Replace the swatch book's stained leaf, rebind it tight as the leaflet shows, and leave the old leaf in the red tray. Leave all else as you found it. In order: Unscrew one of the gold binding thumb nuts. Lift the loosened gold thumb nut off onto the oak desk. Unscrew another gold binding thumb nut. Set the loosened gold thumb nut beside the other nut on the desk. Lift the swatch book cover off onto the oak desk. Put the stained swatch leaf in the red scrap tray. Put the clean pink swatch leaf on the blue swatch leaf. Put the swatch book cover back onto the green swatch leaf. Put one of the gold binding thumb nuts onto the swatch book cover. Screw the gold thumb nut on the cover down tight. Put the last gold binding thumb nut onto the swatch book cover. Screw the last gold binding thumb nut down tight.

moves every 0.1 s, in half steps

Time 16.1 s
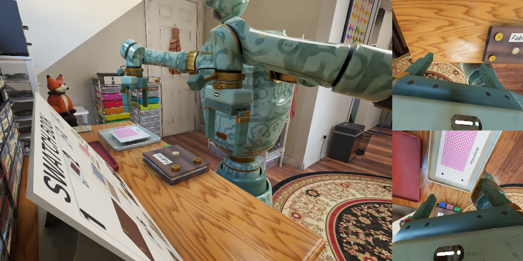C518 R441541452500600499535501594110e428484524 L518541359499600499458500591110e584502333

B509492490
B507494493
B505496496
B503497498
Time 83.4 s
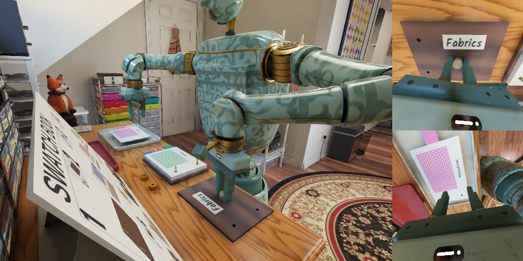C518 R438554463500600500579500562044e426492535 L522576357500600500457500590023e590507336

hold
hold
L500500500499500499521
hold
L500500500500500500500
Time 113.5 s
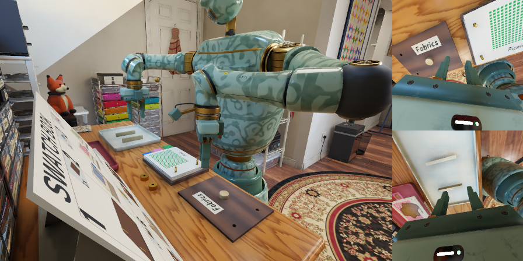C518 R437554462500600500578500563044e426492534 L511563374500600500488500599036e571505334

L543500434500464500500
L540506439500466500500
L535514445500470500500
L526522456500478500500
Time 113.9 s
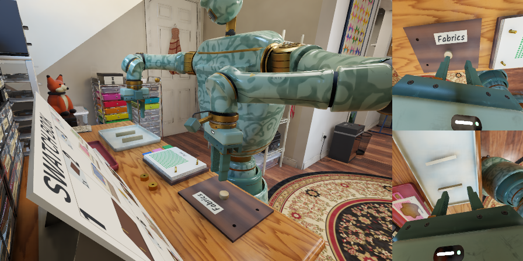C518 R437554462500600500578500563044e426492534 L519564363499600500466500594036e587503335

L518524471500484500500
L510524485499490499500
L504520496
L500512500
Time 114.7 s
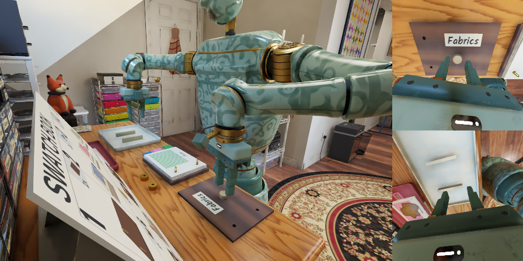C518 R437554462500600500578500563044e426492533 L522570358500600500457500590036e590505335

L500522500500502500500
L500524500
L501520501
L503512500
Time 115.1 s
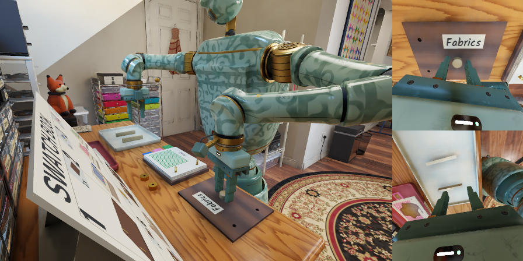C518 R437554462500600500578500563044e426492533 L522575358500600500458500591036e590507336

L501506499
L500502500
hold
L501498501500500500464
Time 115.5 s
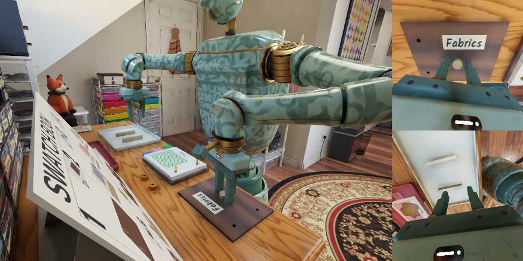C518 R437554462500600500578500563044e426492533 L522576357500600500458500591036e590507336

hold
hold
hold
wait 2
L500486500
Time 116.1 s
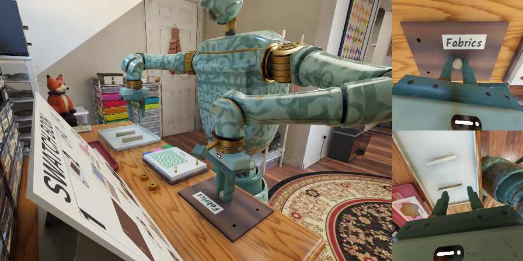C518 R437554462500600500578500563044e426492533 L522576358500600500458500591023e590507336

L500470500
L500448503
L496434507
L484438521
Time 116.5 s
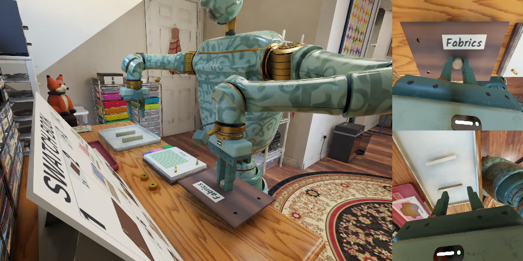C518 R437554462500600500578500563044e426492533 L522567358500600500458500591023e590503335

L470452540
L454474561
L442490577
L437498583501500501500
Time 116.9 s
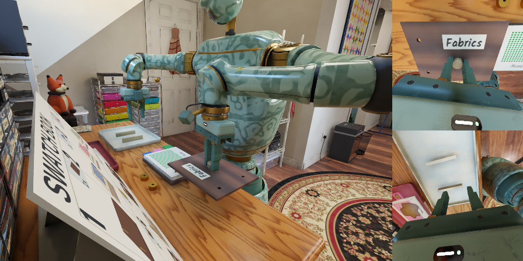C518 R437554462499600500578500563044e426492533 L515560367500600499458501591023e575503333

L436500585
L436502588
L436502588
L436500585
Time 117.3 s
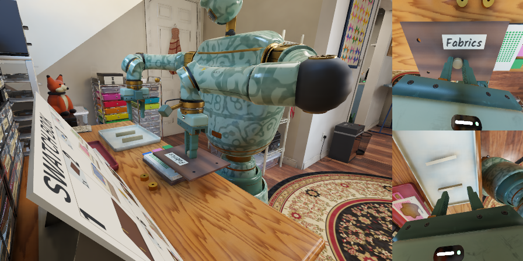C518 R437554462499600500578500563044e426492533 L499561387500600499457501591023e550504337

L441502579
L454506564e427512537
L467510546
L482512524
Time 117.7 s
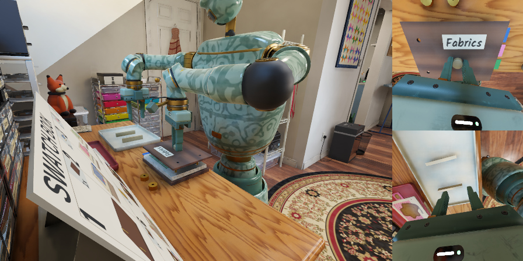C518 R437554462500600500578500563044e426492533 L488563400500600499458501591023e534505344

L492510509
hold
hold
hold
hold
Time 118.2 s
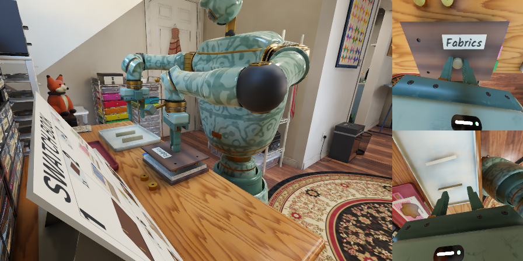C518 R437554462500600500578500563044e426492533 L487564401500600500458500591023e533506345

L501500501
L501506501
L501512501
L501518501
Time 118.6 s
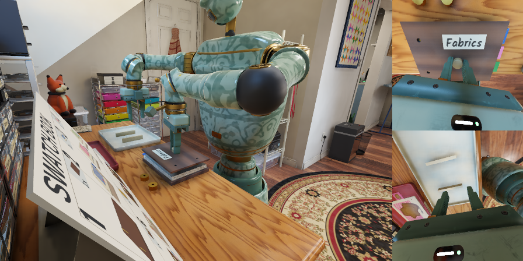C518 R437554462500600500578500563044e426492534 L487566402500600500458500591023e533507345

L501522501
L501518501
L500512500
L500506500
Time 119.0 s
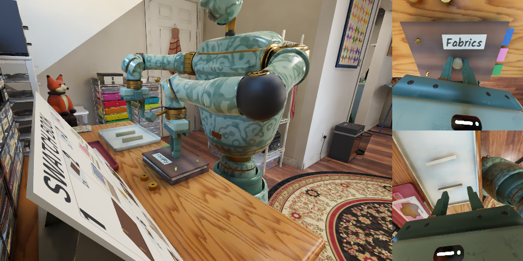C518 R437554462500600500578500563044e426492533 L487570402500600500458500591023e533510346

hold
hold
L500500500500500500515
hold
hold
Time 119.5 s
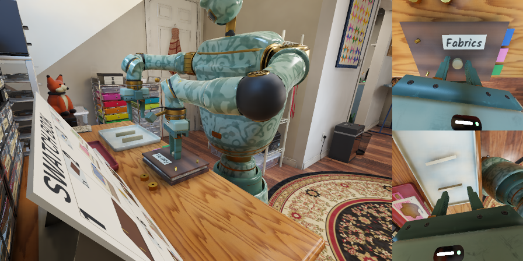C518 R437554462500600500578500563044e426492533 L487570402500600500458500591036e533510346

L501500501
L503496500
L501486499
L498478493500496500500
L495472485500492500500
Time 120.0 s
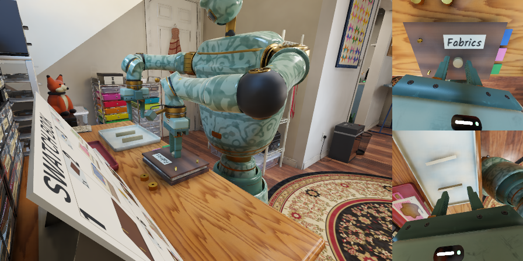C518 R437554462500600500578500563044e426492533 L487567401500600500457500590038e533509345

L488472471500488500500
L483474456500482500500
L479482439500474500500
L476492428500468500500e530500484
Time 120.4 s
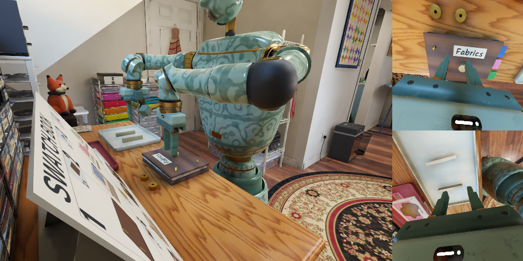C518 R437554462500600500578500563044e426492533 L484563394500600500448500585038e537504343

L471500421500466500500e528504487
L471504421500466500500
L473508428500468500500
L478516438500474500500
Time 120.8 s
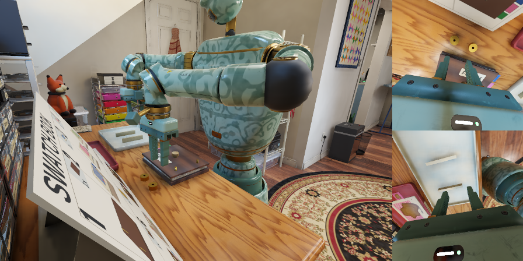C518 R437554462500600500578500563044e426492534 L478563376500600500426500568038e541504341

L484526454499480501500
L490530469499488501500
L493526483499494501500
L498522493
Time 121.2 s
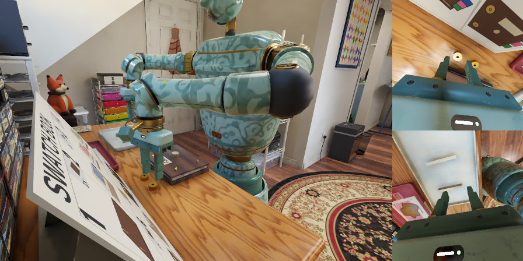C518 R437554462500600500578500563044e426492533 L475569368500600500420500560038e542508341

L500514500
L501506501
hold
hold
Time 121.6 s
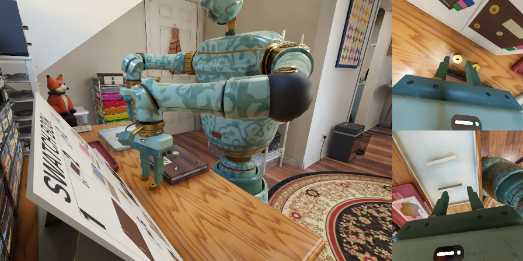C518 R437554462500600500578500563044e426492533 L475571368500600500420500560038e542509341

L501506501
L501514501
L501522501
L501524501
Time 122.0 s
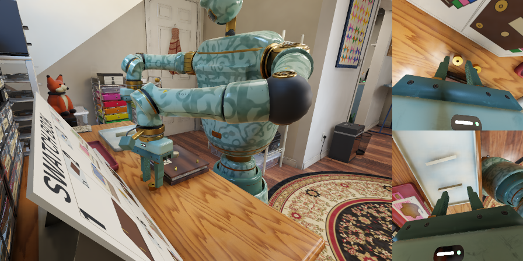C518 R437554462500600500578500563044e426492533 L475575368500600500420500560038e542511341

L501520501
L500514500500498500500
hold
hold
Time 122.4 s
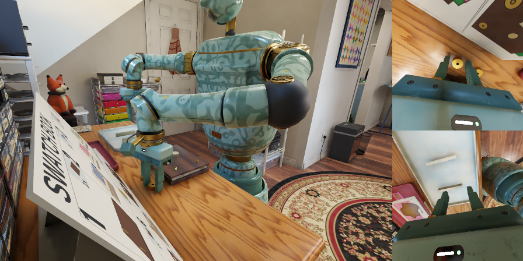C518 R437554462500600500578500563044e426492533 L475578368500600500419500559038e542512342

hold
L501500501500500500462
hold
hold
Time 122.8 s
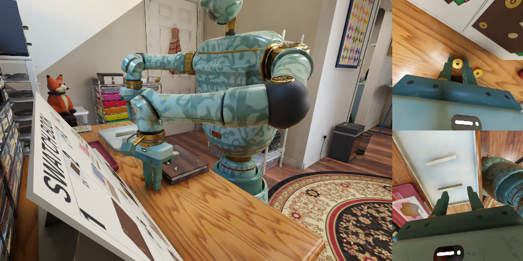C518 R437554462500600500578500563044e426492533 L475577368500600500419500559022e542512342

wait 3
L501488501
L501474501
L500454500
L503440503
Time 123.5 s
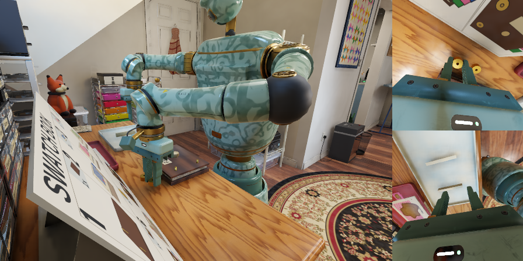C518 R437554462500600500578500563044e426492533 L476573368500600500419500559022e542509341

L513438509500496500500
L528448517500490500500
L547468528500484500500
L563486540501480499500
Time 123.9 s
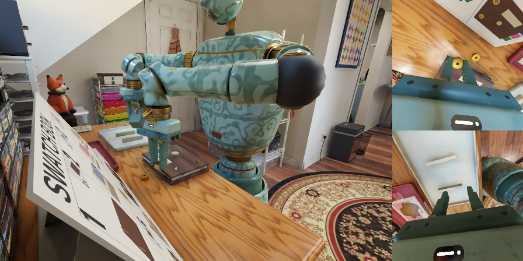C518 R437554462500600500578500563044e426492533 L479562371499600500416500555022e545502339

L574500549501474499500
L580506552501472499500e532500488
L578508550501474499500
L571508547501478499500
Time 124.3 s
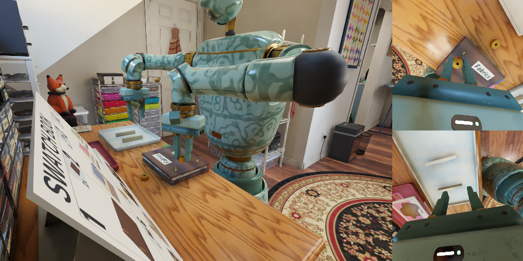C518 R437554462500600500578500563044e426492534 L497563383500600500407500537022e552501336

L553506536500482500500
L535504523500488500500
L518502510
hold
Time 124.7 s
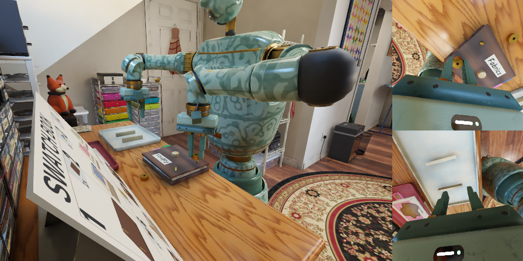C518 R437554462500600500578500563044e426492534 L505564388500600500404500528022e554501335

hold
hold
L502502507500492500500
L504504511501484501500
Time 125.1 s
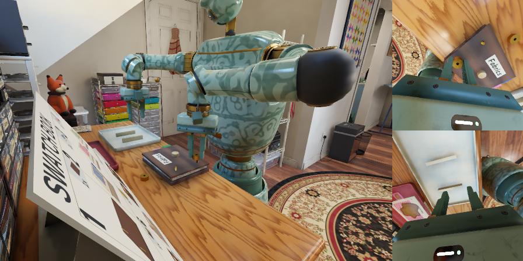C518 R437554462500600500578500563044e426492533 L505564389500600500403500524022e554501336

L505506515501478501500
L507510517500474500500
L505512515500478500500e485494505
L502512510500488500500e487484502
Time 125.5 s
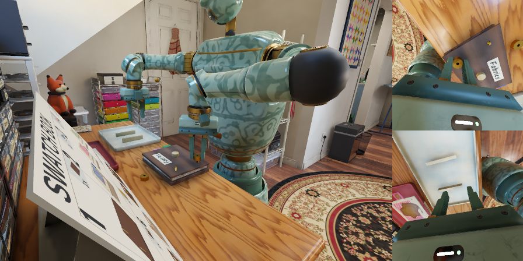C518 R437554462500600500578500563044e426492533 L506566391500600500400500509022e551500336

L502512504e493490502
L501512501500498500500
L501510501
L500506500
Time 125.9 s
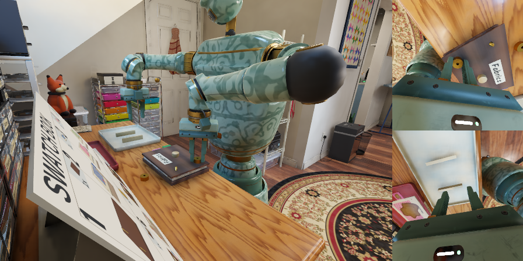C518 R437554462500600500578500563044e426492533 L506569392500600500400500507022e550500337

hold
hold
L500502500500544500500
L500502500500590500500
L500502500499610501500
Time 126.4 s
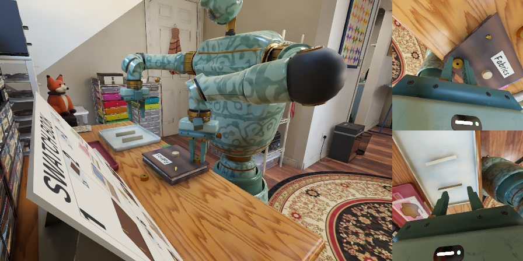C518 R437554462500600500578500563044e426492533 L506569392500600500407500537022e551501337

L500502500499610501500
L500502500497610500500
L500502500497610500500e504524501
L500502500497610500500
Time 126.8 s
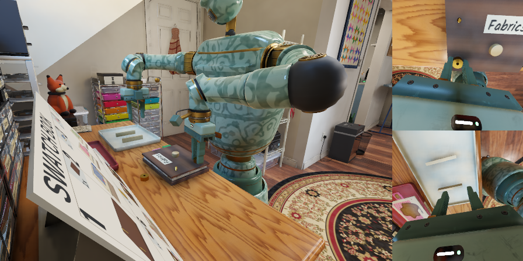C518 R437554462500600500578500563044e426492533 L506569392500600500453500588022e552504337

L500502500497610500500
L500502500497612500500
L500502500497612500500
L501502499497610500500
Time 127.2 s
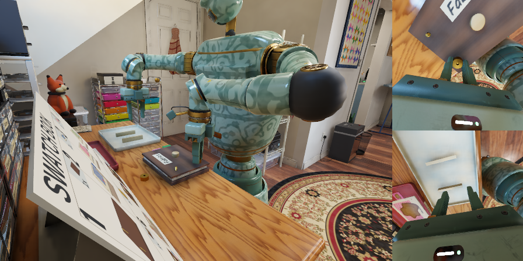C518 R437554462500600500578500563044e426492533 L506569392500600501541499591022e553508337

L501502499497610500500e504524504
L501502499497610500500
L500502500497610500500
L500502500496612502500
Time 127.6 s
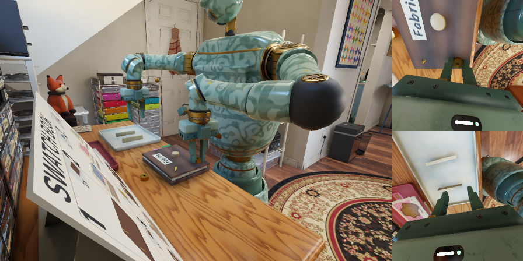C518 R437554462500600500578500563044e426492534 L506569392500600501590499544022e554512337

L501502499496612502500
L501502499499610501500e509524505
L501502499499610501500
L501502499497612500500
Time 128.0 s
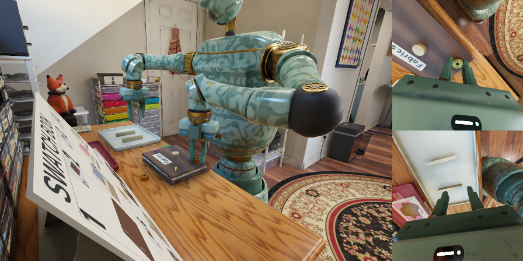C518 R437554462500600500578500563044e426492534 L506569392500600501590500456022e555516338

L501502499497612500500
L501502499497610500500e506526508
L501502499497610500500
L501500499497610500500
